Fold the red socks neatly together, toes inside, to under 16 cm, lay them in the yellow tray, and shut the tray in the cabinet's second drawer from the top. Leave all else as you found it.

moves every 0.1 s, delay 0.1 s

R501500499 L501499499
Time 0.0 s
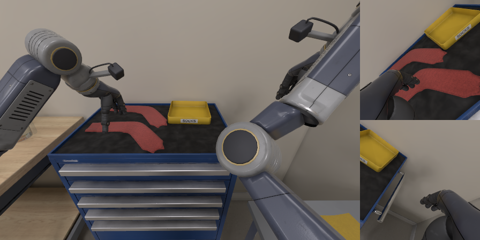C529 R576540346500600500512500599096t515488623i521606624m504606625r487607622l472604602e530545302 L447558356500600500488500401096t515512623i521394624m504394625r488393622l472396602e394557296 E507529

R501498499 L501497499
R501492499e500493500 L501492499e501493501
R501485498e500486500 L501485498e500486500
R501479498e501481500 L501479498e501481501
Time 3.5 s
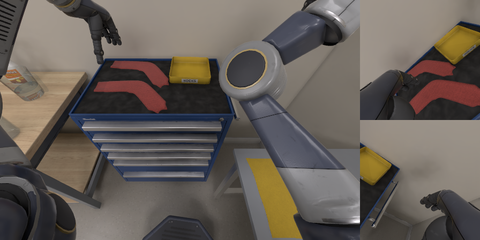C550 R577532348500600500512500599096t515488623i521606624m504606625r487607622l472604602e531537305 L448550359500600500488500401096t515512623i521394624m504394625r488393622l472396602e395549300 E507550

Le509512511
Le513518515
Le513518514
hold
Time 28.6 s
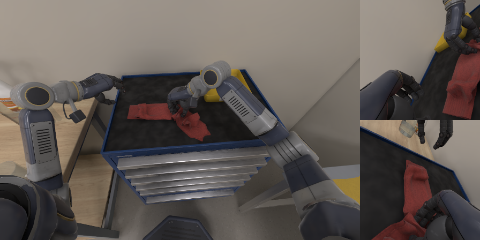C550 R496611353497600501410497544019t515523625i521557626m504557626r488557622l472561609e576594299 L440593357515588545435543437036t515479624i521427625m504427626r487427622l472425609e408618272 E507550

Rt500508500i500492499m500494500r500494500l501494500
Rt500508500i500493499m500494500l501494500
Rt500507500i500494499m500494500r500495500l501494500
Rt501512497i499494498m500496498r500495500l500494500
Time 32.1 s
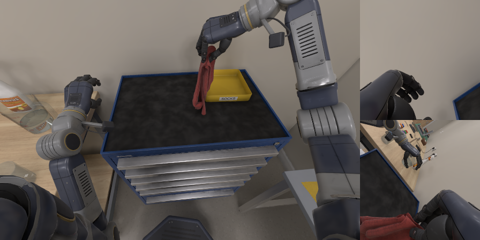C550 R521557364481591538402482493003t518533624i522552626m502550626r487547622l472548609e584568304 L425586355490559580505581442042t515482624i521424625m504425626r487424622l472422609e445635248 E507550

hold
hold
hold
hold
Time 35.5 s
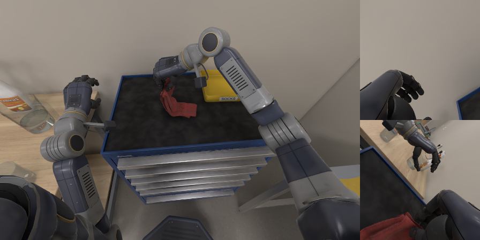C550 R484586361482594530402482497003t518533624i522552626m502550626r487547622l472548609e568582306 L424586355489557581508582443042t515482624i521424625m504425626r487424622l472422609e446635247 E507550

R528509496494503512500
R532513496494504514500
R531515496495506515500
R529517496495508515500
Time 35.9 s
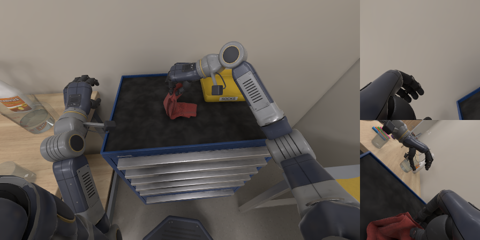C550 R495590360468591525406466505003t517534624i522553626m502550627r487547622l472548609e575592300 L424586355489557581508582443042t515482624i521424625m504425626r487424622l472422609e446635247 E507550

R526518496495509514500
R523518496496508513500m503484491
R521518497497508512500e506527472
R518518497498507511500
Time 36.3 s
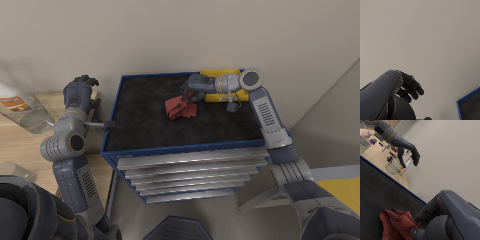C550 R505598358452584524417447519003t517534624i522553626m503551627r487547622l472548609e579608287 L424586355489557581508582443042t515482624i521424625m504425626r487424622l472422609e446635248 E507550

R515516497499506510500
R509509498499503506500
R503502499499501502500
hold
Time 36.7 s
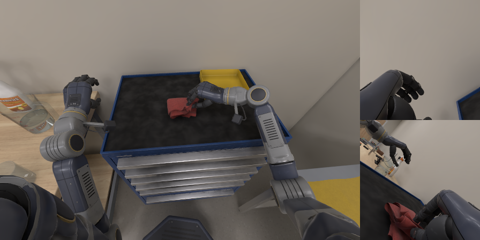C550 R510603358444579526426438525003t516534624i522553626m504552628r487547622l472548609e580617277 L424586355489557581508582443042t515482624i521424625m504425626r487424622l472422609e446635248 E507550

hold
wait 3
Rt504539480i497475488m501486492r500502500l499502500
R501498498t501520492i499494497m500500497r499511501l498509501
R502498498t499497499i499511499m499514498r499520500l499520501
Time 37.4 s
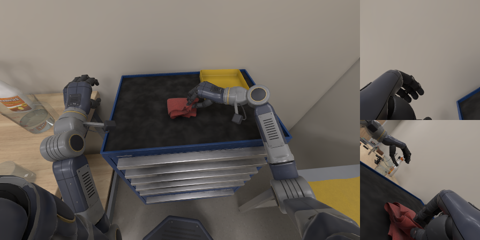C550 R510603358444579526425439526004t517534624i521553626m507552628r487549622l472549609e580616277 L424586355489557581508582443042t515482624i521424625m504425626r487424622l472422609e446635248 E507550

R505496498t498488500i500517500m498518498r500520499l500522500
R513488495t499484501i499520499m499515498r501514499l502515499
R521480491i500512499l501507499
R521479491499502500500t500496500i500503499m499503500l501503499
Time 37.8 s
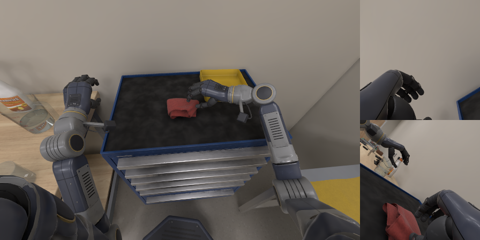C550 R514599357444579526426439526033t515523624i521572626m504571625r487570622l472572610e581616277 L424586355489557581508582443042t515482624i521424625m504425626r487424622l472422609e446635248 E507550

R516482493498504499500i500498499
R507487497496508498500t500501500i500498500m500499500
R499491500494512497500t500496500i500504500m500504500r500506500l500505500
R494493501493514496500t500488500i500513500m500513500r500513500l500513500
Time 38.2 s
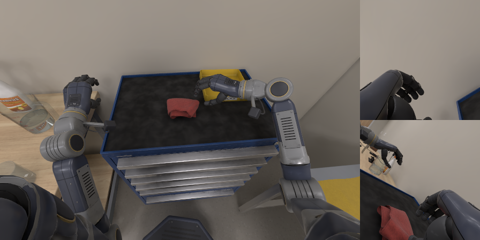C550 R520593355448581528427441536036t515521624i521572625m504572625r487572622l472574609e584614277 L424586355488557581508582443042t515482624i521424625m504425626r487424622l472422609e446635248 E507550

R491495502493515495500t500480500i500520500m500520500r500516501l500519499
R490496502493515495500t500475500i500524500m500523500r500518500l500521495
R490495502493515496500t500480500i500519500m500519500r500521499l500515495e502489511
R490495502492515496500r500514499
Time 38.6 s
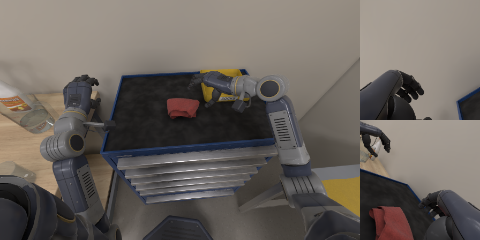C550 R517591356461587528434452557084t515498625i521597626m504595626r487592623l472597606e585612280 L424586355488557581508582443042t515482624i521424625m504425626r487424622l472422609e446635248 E507550

R491495502492516496500r500509499l500504498
R490496502493516496500
R490497502493515496500r500501500
R490498502493515496500
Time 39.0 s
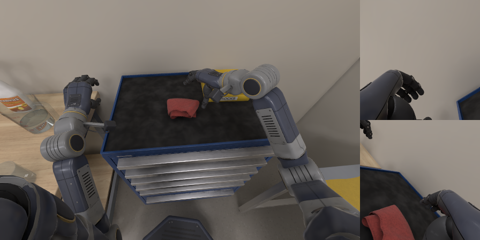C550 R513590358473593526448463577096t515491624i521603625m504603626r487604622l472602603e584606286 L424586355488557581508582443042t515482624i521424625m504425626r487424622l472422609e446635248 E507550

R491499501493516496500
R491501501492516496500
R491502501492515496500
R491503500493515495500
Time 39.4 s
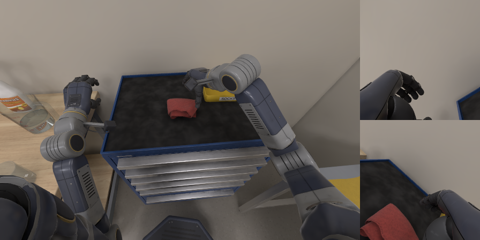C550 R509590358484597520466476591096t515491624i521603625m504603626r487604622l472603603e579600294 L424586355488557581508582443042t515482624i521424625m504425626r487424622l472422609e446635248 E507550

R491504499493515495500
R491504500493515496500
R492504500492516496500
R492504500492516496500e479483513
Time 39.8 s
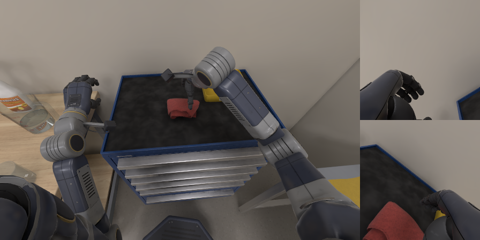C550 R506592359494599511487488598096t515491624i521603625m504603626r487604622l472603603e570593301 L424586355488557581508582443042t515482624i521424625m504425626r487424622l472422609e446635248 E507550

R492504500493514496500e481484511
R495502499496508497500
hold
R501499499
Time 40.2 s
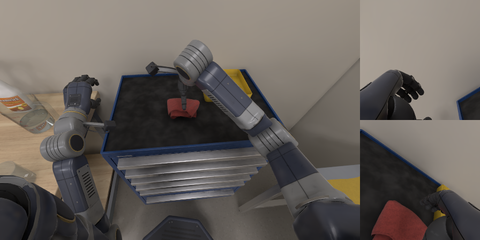C550 R503594358500600503503497600096t515491624i521603625m504603626r487604622l472603603e563587306 L424586355489557581508582443042t515482624i521424625m504425626r487424622l472422609e446635248 E507550

hold
hold
hold
R500510499
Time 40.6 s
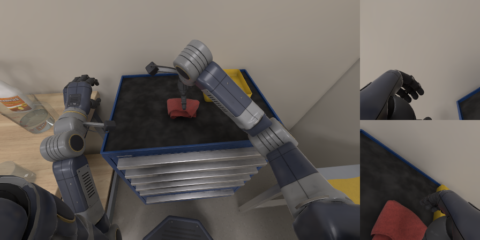C550 R503594359500600503503497600096t515491624i521603625m504603626r487604622l472603603e562587306 L424586355489557581508582443042t515482624i521424625m504425626r487424622l472422609e446635248 E507550

R499521500
R500525500
R500523499
R500523499
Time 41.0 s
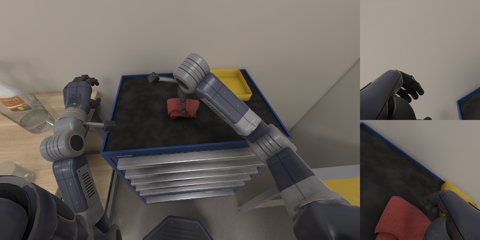C550 R503602359500600503503497600096t515491624i521603625m504603626r487604622l472603603e563592304 L424586355489557581508582443042t515482624i521424625m504425626r487424622l472422609e446635248 E507550

R500522499
R501517499
R501510499t500506501i500495501m500496500r500496500l500497502
R501504499t500514501i500487501m500489500r500488500l500491504
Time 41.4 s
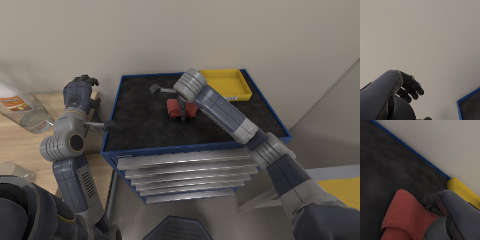C550 R503611359500600503503497600096t515491624i521603625m504603626r487604622l472603603e564597300 L424586355489557581508582443042t515482624i521424625m504425626r487424622l472422609e446635248 E507550

R501501500i500488500m500489500r500488500l500491504
Rt500510500i500491500m500489500r500489500l500493503
R500500500t500509500i500491500m500488500r500488500l501491502
R500499501t500506500i500497500m500498500r500495500l501494502
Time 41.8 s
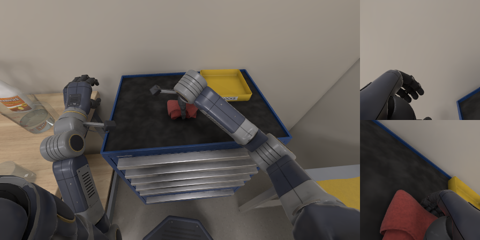C550 R503612359500600503503497600070t515505625i521590626m504589626r487590622l472593608e565598300 L424586355489557581508582443042t515482624i521424625m504425626r487424622l472422609e446635248 E507550

Rt501524497i500488499m500495499r500496500l500495501
R501500501t503540491i500480497m501491498r500497500l500496500
Rt504542487i499475496m501485498r500494500l500494500
R501499500t502526491i499481496m500485498r500488500l500488500
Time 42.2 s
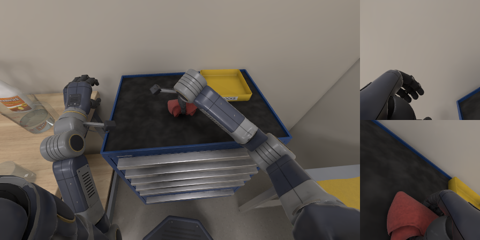C550 R503612360500600503503497600026t517535621i521572624m504579624r487583622l473584609e564598300 L424586355489557581508582443042t515482624i521424625m504425626r487424622l472422609e446635248 E507550

R500499500t500506498i500489498m500489499r500486500l500486500
R500499500t499498502i500492499m500494500r500488500l500488500
R500499500t499492504i500496501m500497501r500492500l500492500
R501499500t498487504i500501501m500500501r500495500l500495500
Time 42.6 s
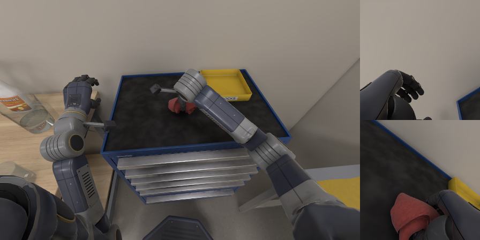C550 R503612361500600503503497600014t516539620i521566624m504568624r487568622l472570609e564598300 L424586355489557581508582443042t515482624i521424625m504425626r487424622l472422609e446635248 E507550

Rt499489503m500500501r500496500l500496500
Rt499494502r500496500l500497500
hold
Ri500499500
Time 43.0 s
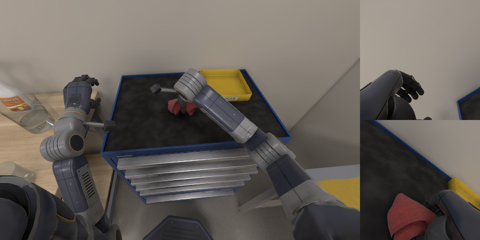C550 R503612361500600503503497600027t515526624i521568625m504568625r487563622l472565609e564598300 L424586355489557581508582443042t515482624i521424625m504425626r487424622l472422609e446635248 E507550

hold
Rm500499500
R501491500l500499500
R502480500e500487507
R503473501t500501499e500483509
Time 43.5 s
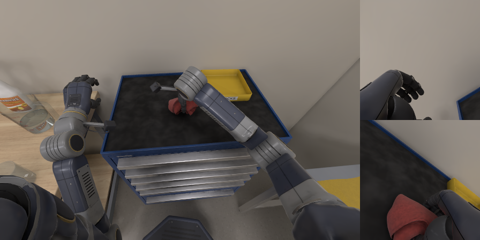C550 R503609361500600503503497600026t515526625i521567625m504567625r487562622l472564609e564597301 L424586355489557581508582443042t515482624i521424625m504425626r487424622l472422609e446635248 E507550

R504473501e499484508
R508476504e501486507
R513479508t500501500
R520483514 L501499499
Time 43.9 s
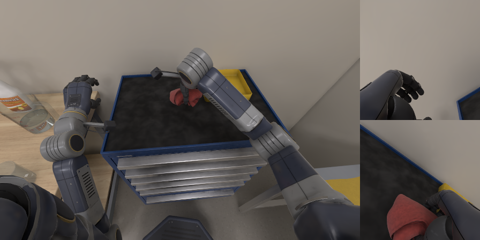C550 R506598363500600503503497600025t515527624i521567625m504567625r487562622l472564609e564590304 L424586355489557581508582443042t515482624i521424625m504425626r487424622l472422609e446634248 E507550

R525487519500499500500
R531492524500498500500
R537495527501498500500
R540496529501498500500
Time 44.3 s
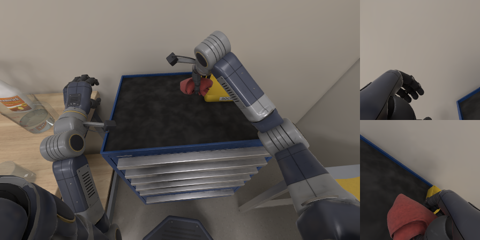C550 R518593373500600503501497600025t515527624i521567625m504567625r487562622l472564609e569586305 L424586355489557581508582443042t515482624i521424625m504425626r487424622l472422609e446635248 E507550

R540497530
R540497530500498500500e514489499
R539497529e512487500
R537499528501499501500
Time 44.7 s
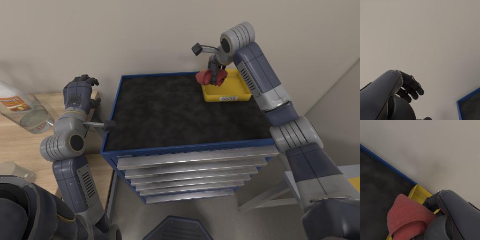C550 R535593386500600502498498600025t515527624i521567625m504567625r487562622l472564609e575583304 L424586355489557581508582443042t515482624i521424625m504425626r487424622l472422609e446635248 E507550

R534503526501499501500
R529508521501499500500
R522514516
R513511509
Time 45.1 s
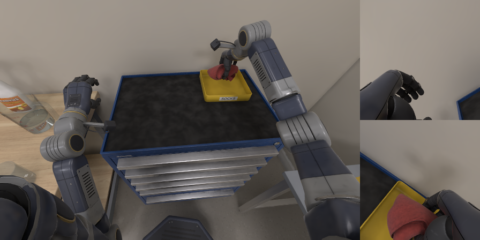C550 R549595397499600503496497600025t515527624i521567625m504567625r487562622l472564609e577579305 L424586355488557581508582443042t515482624i521424625m504425626r487424622l472422609e446635248 E507550

R505504502
hold
hold
hold
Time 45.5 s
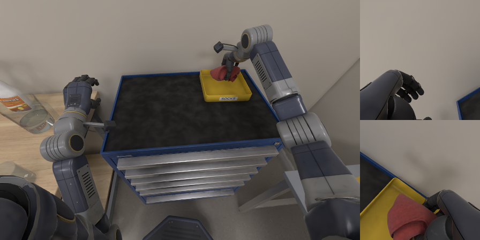C550 R551597399499600503497497600025t515527624i521567625m504567625r487562622l472564609e578579304 L424586355488557581508582443042t515482624i521424625m504425626r487424622l472422609e446635248 E507550

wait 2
R499500499
hold
R499499499
hold
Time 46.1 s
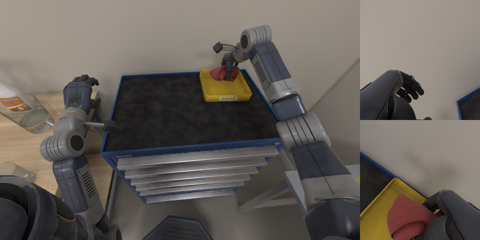C550 R551598399499600503497497600025t515527624i521567625m504567625r487562622l472564609e578580304 L424586355489557581508582443042t515482624i521424625m504425626r487424622l472422609e446635248 E507550

hold
hold
R501507498
R501515498
R502519498500499500500
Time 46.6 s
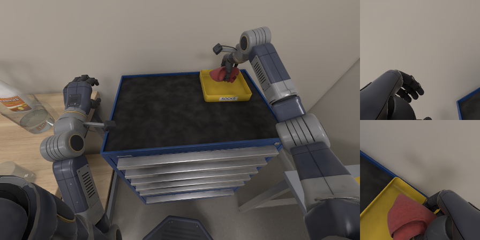C550 R551600399499600503497497600025t515527624i521567625m504567625r487562622l472564609e578580304 L424586355489557581508582443042t515482624i521424625m504425626r487424622l472422609e446635248 E507550

R501518498
R501518498
R501516498
R501508499t500492502i501507502m500508502r500509501l499508501
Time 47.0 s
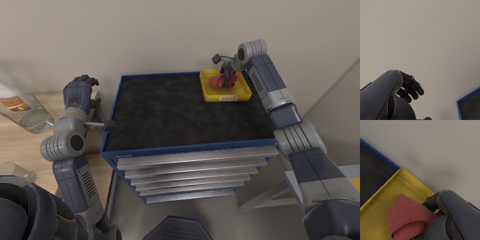C550 R551608399499600503496497600025t515527624i521567625m504567625r487562622l472564609e578585302 L424586355489557581508582443042t515482624i521424625m504425626r487424622l472422609e446635248 E507550

Rt500477502i501522502m500521502r500526502l498521501
R500497499t500469500i500528500m500526501r500533500l499531497
Rt500474498i500524498m500525498
R500497498t500486498m500515498r500515498l502513495
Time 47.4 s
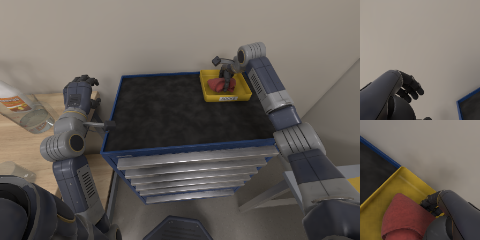C550 R552609399499600503496497600073t515502626i521592627m504590627r487590624l470590609e578587302 L424586355488557581508582443042t515482624i521424625m504425626r487424622l472422609e446635248 E507550

R500495498r500507499l502507497
R501484499r500504499
R500474499t500504500i500495500m500495500r500497499l501489503e502482506
R500471496501499500500t500512500i500487500m500488500r500489500l500493503e504484504
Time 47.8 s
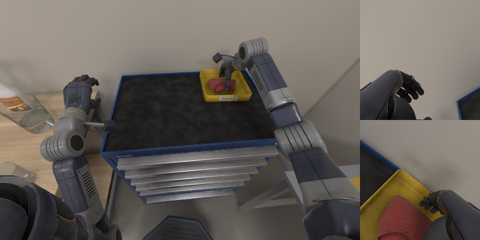C550 R552604399499600503496497600092t515494624i521600625m504600625r487600622l472599605e578585302 L424586355488557581508582443042t515482624i521424625m504425626r487424622l472422609e446635248 E507550

R501475491502500500500t500512500i500487500m500488500r500488500l500494503
R501483485503500500500t500511500i500488500m500488500r500488500l500492501
R501491480505500500500t500511500i500487500m500488500r500488500l500485501
R502497475506500500500t500511500i500488500m500488500r500488500l500487500
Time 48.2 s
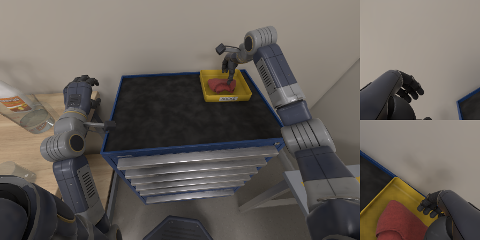C550 R552595394499600507495493600062t515507625i521584625m504585625r487586622l473586609e581582302 L424586355489557581508582443042t515482624i521424625m504425626r487424622l472422609e446635247 E507550

R502501471507500501500t500510500i500488500m500488500r500488500l500489500
R501502470507500501500t500509500i500495500m500490500r500490500l500495500
R501503470507500500500t500509500i500495500m500495500r500495500l500496500
R501503470507500500500t500502500m500499500r500497500
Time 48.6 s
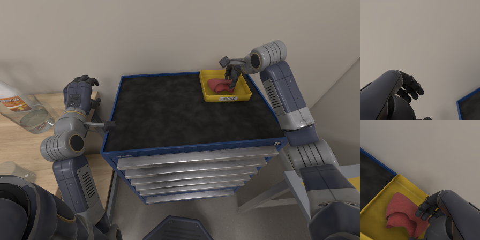C550 R552596383499598519496481598037t515520625i521571625m504571625r487571622l472573609e587593294 L424586355489557581508582443042t515482624i521424625m504425626r487424622l472422609e446635248 E507550

R501502472506500500500t501515496i499489498m500495499e509520479
R501501483503500500500t500504499i500498500m500499500
Rt501515496i500494498m500496499
Rt499495502i500505501m500501501
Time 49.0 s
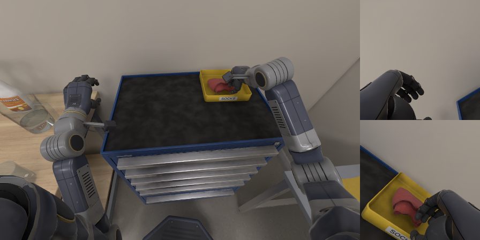C550 R553597374499597526496474596022t515530623i521565625m504568625r487570622l472572609e591602286 L424586355489557581508582443042t515482624i521424625m504425626r487424622l472422609e446635248 E507550

Ri500504501
R499500499
R500506498m500501500
R500513498
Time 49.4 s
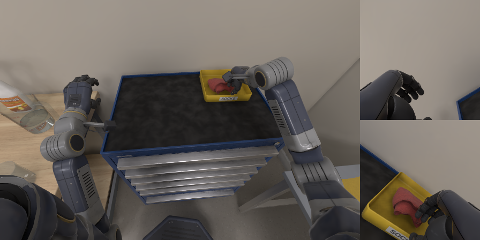C550 R553597374499597525496475597028t514526625i521568625m504568626r487570622l472572609e591602285 L424586355489557581508582443042t515482624i521424625m504425626r487424622l472422609e446635248 E507550

R500517499
R500518500
R499518500
R499516499t501505500i500495500m500495500r500496500l500496500
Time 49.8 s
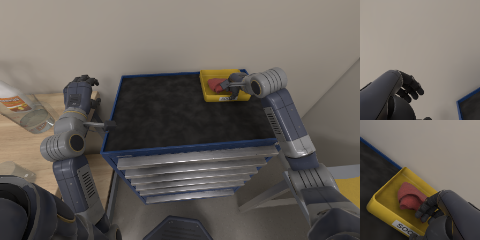C550 R553605374499597525496475597029t514525625i521569625m504569625r487570622l472572609e590606282 L424586355488557581508582443042t515482624i521424625m504425626r487424622l472422609e446635248 E507550

R500510499t501506500r500495500l500495500
R500504499t500506500i500494500m500495500r500495500l500495500
R500501499t500505500i500494500m500494500r500495500l500495500
R500501499t500505500i500494500m500495500r500495500l500495500
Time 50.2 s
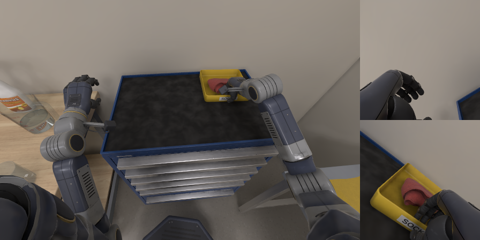C550 R553609374499597525496475597017t515531625i521563626m504564626r487565622l472567609e589609280 L424586355488557581508582443042t515482624i521424625m504425626r487424622l472422609e446635248 E507550

R500501499t500505500i500494500m500494500r500495500l500495500
R500501499t500505500i500494500m500494500r500495500l500495500
R500501499t500500499i500494500m500494500r500495500l500495500
R500501499i500494500m500494500r500494500l500495500
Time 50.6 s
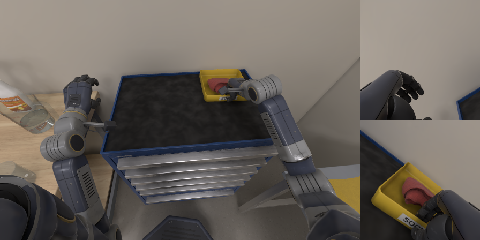C550 R553609374499597525496475597004t515537625i521555626m504556626r487558622l472560609e589609280 L424586355488557581508582443042t515482624i521424625m504425626r487424622l472422609e446635248 E507550

Rt500505499i500497499m500499499r500492500l501492500
Rt502521493i499490495m500496497r500493500
Rt504535483i498482490m500493495
Rt506542476i498480488m501491495r502492496l501497499
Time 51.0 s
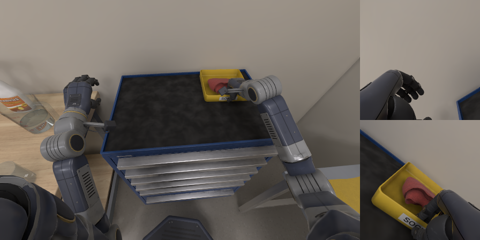C550 R553610374499597525496475597000t515538624i521551626m504552624r487552623l472554610e589609280 L424586355488557581508582443042t515482624i521424625m504425626r487424622l472422609e446635248 E507550

Rt505539477i498478487m501491495l501497499
Rt504537478i496476487m501490495r502492496l500498499
Rr501494497
R500493497504498501500t504536479i498474486r500496498
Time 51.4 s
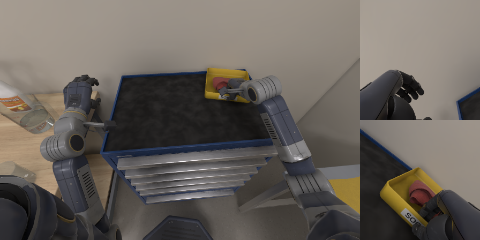C550 R553610374499597525496475597000t517542623i521554626m505552624r488549621l473550609e589609279 L424586355488557581508582443042t515482624i521424625m504425626r487424622l472422609e446635248 E507550

R500484494508496501500m500491495
R501478491509493501500
R502474488508491501500e511499491
R503472485506489501500e514495493
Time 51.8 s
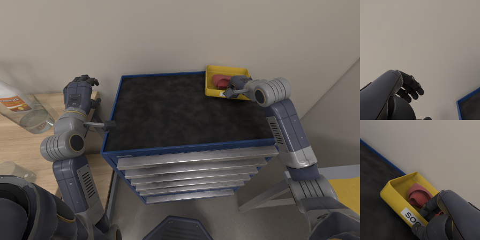C550 R553603372495594534489465593000t517542623i521554626m505552624r487548621l473550608e590611276 L424586355489557581508582443042t515482624i521424625m504425626r487424622l472422609e446635248 E507550

R502471483504488500500e514492496
R501478487502491500500
R500489494t502536479r501496498
hold
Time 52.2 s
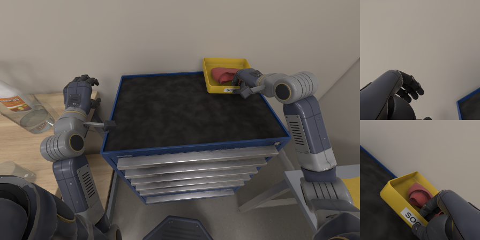C550 R553593367490592537476461589000t517542623i521554626m504552624r487548621l473550608e595608275 L424586355488557581508582443042t515482624i521424625m504425626r487424622l472422609e446635248 E507550

R500499499
hold
hold
R500498499502500500500
hold
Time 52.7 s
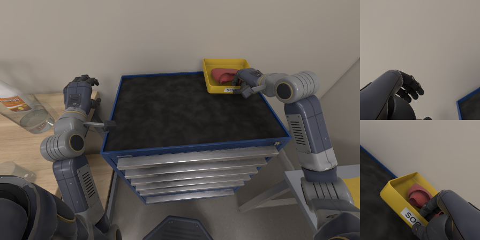C550 R553593367490592537476462589000t517542623i521554626m504552624r487548621l473550608e595608275 L424586355488557581508582443042t515482624i521424625m504425626r487424622l472422609e446635248 E507550

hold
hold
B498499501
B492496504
